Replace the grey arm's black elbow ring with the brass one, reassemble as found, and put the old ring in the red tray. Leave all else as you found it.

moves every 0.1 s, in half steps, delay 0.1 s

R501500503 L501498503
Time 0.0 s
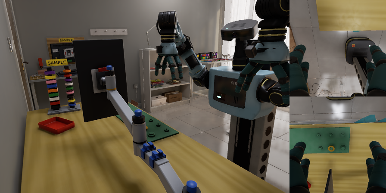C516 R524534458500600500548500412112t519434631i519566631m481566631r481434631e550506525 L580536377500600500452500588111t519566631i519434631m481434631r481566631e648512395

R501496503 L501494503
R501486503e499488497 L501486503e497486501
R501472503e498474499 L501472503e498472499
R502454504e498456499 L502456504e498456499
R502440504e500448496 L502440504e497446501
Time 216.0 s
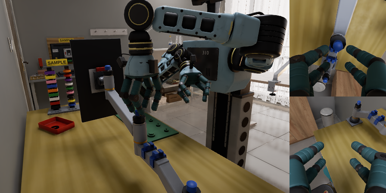C516 R545548416505556417400500493049t519468631i519532631m481532631r481468631e498559508 L498540369500600500571500570029t518523631i519477631m481477631r481522631e573500374

Lt500495500i500505500m500505500r500495500
hold
Lt500495500r500495500
Lt500494500i500505500m500505500r500495500
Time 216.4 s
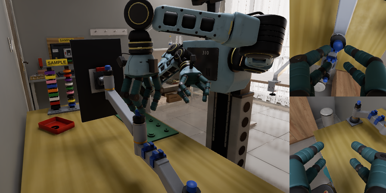C516 R544548416505556417400500493049t519468631i519532631m481532631r481468631e498559508 L498540369500600500571500570021t518518631i519481631m481481631r481518631e573500374

Lt500495500r500495500
Lt500494500i500505500m500505500r500495500
Lt500494500i500505500m500505500r500495500
Lt500494500m500505500r500495500
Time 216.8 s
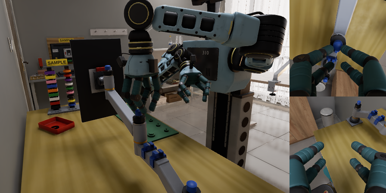C516 R544548416505556417400500493049t519468631i519532631m481532631r481468631e498559508 L498540369500600500571500570010t518512631i519486631m481486631r481513631e573500374

Lt500494500i500505500m500505500r500495500
Lt500495500i500505500m500505500r500495500
Li500505500m500505500r500495500
Lt500499499i500505500m500505500r500496500
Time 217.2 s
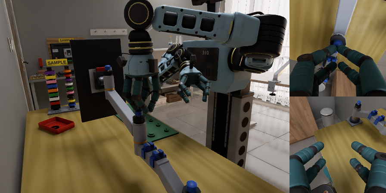C516 R545548416505556417400500493049t519468631i519532631m481532631r481468631e498559508 L498540369500600500571500570000t518506632i519491631m481492631r481507631e573500374

Lt500497498i500502499m500502499r500498499
Lt500495498i500505498m500505498r500495498
Lt500494498r500495497
Li500505498
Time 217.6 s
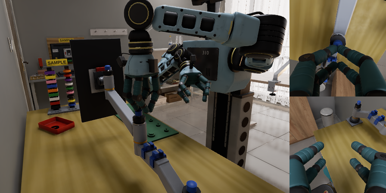C516 R545548416505556417400500493049t519468631i519532631m481532631r481468631e498559508 L498540369500600500571500570000t518505631i519492631m481493631r481506631e573500374

L501502503r500495498
L501506503
L501510503
L502514501t500496498i500504498m500504498
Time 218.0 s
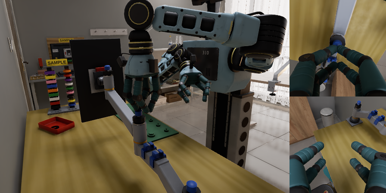C516 R545548416505556417400500493049t519468631i519532631m481532631r481468631e498559508 L498540369500600500571500570000t518504631i519492631m481493631r481506631e573500374

L500520500
L500522500t500494497i500508496m500508496r500492496
L500524500t500494498i500509496
L498530499
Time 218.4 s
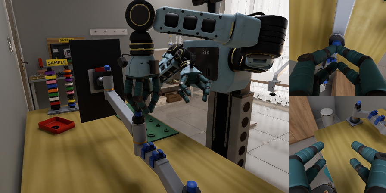C516 R545548416505556417400500493049t519468631i519532631m481532631r481468631e498559508 L498541369499600500571501570000t518503630i519491631m481494631r481506631e573500374

L498534499
L498536499
L497538498
L497536498
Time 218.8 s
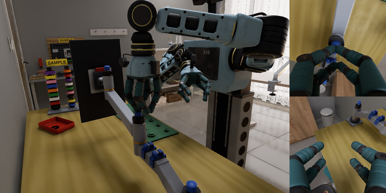C516 R545548417505555417400500493049t519468631i519532631m481532631r481468631e498559508 L498541370497600501571502570000t518502630i519490631m481494631r481505631e573501373

L497532498
L497520498
L497510498
L497500498
L497494498
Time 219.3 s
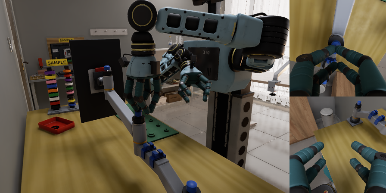C516 R545548416505556417400500493049t519468631i519532631m481532631r481468631e498560508 L498541370498600501571501570000t518502630i519490631m481494631r481505631e574501373

L498494499
Li500509497
hold
hold
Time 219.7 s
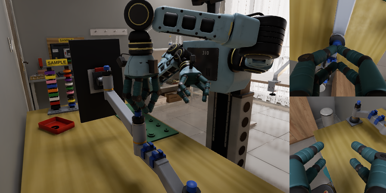C516 R544548416505556417400500494049t519468631i519532631m481532631r481468631e498560508 L497540369499600501571500570000t518504631i519492631m481494631r481505631e573500374

Lt500494497i500510496m500509496r500491496
Lt500493496i500512495m500510495r500489495
Lm500511495
Lt500500498i500506497m500504497r500496497
Lt500512500i500493499m500491500r500509500
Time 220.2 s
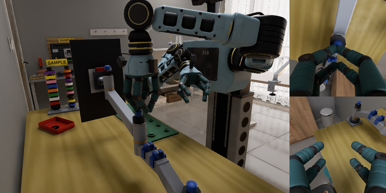C516 R544548416505556417400500493049t519468631i519532631m481532631r481468631e498559507 L497540369500600500571500570000t518503631i519492631m481494631r481505631e573500374

Lt500519500i500484500m500483500r500518500
Lt500517501i500484501m500484501r500517501
hold
Li500496500
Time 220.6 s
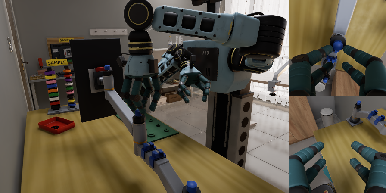C516 R544548416505556417400500493049t519468631i519532631m481532631r481468631e498559507 L497540369500600500571500570023t518520631i519481631m481481631r481519631e573500374

Lt500501500
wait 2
L502504504
L502510504
L502520504498498499500
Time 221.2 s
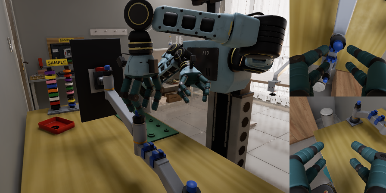C516 R544548416505556417400500493049t519468631i519532631m481532631r481468631e498559507 L497540369500600500571500570031t518524631i519477631m481476631r481524631e573500374

L503524502t500495500i500505500m500505500r500495500
L502520504
L502512504t500495500m500505500r500495500
Lt500495500i500505500m500505500r500495500
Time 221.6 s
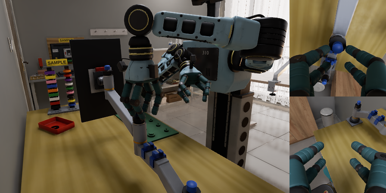C516 R544548416505556417400500493049t519468631i519532631m481532631r481468631e498559507 L498544369500600499570500571024t518520631i519480631m481479631r481521631e573501374

Lt500498499i500503499m500503499r500497499
Lt500498499i500504499m500503499r500496499
Lt500498499m500503499
Lt500498500
hold
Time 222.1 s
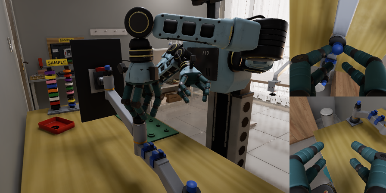C516 R544548416505556417400500493049t519468631i519532631m481532631r481468631e498559507 L498545369500600499570500571017t518516630i519483631m481485630r481515630e573502373

Lr500499500
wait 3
L501494503
L501492503
hold
L501492503
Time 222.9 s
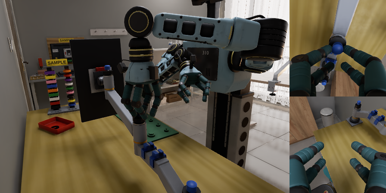C516 R544548416505556417400500493049t519468631i519532631m481532631r481468631e498559508 L498544369500600499570500571017t518516631i519483631m481486630r481514630e573502373

hold
L502494504
Lm500501500
Lr500499500
Li500504499
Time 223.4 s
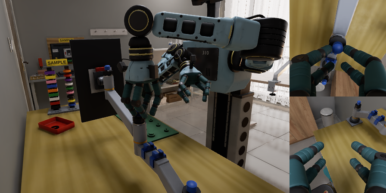C516 R544548416505556417400500493049t519468631i519532631m481532631r481468631e498559507 L498544369500600499570500571017t518516631i519483631m481486630r481514630e573501373

Li500503500
Lt500499500i500501500r500501500
Lt500501500i500499500m500498500r500502500
Lt500504500i500497500m500496500r500504500
Lt500506500i500495500m500494500r500506500
Lt500516500i500484500m500483501r500518501
Lt500518500i500482500m500479501r500521501
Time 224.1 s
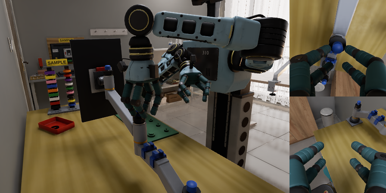C516 R545548416505556417400500493049t519468631i519532631m481532631r481468631e498559508 L498543369500600499570500571026t518522631i519479631m481482630r481518630e573501373

hold
hold
hold
Lm500498500
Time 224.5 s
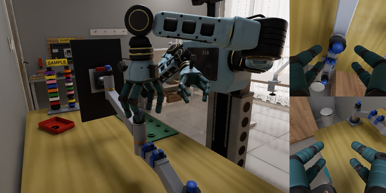C516 R544548416505556417400500493049t519468631i519532631m481532631r481468631e498559508 L498543369500600499570500571058t518538631i519463631m481463631r481537631e573501373

L501498503
Lr500501500
L501496503
hold
L501490503
L502484504
L505474503
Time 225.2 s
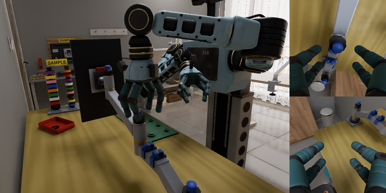C516 R544548416505556417400500493049t519468631i519532631m481532631r481468631e498559508 L498543369500600500570500571059t518538631i519463631m481463631r481538631e573501374

L515464502
L536454499
L560448498
L589444494e574480476
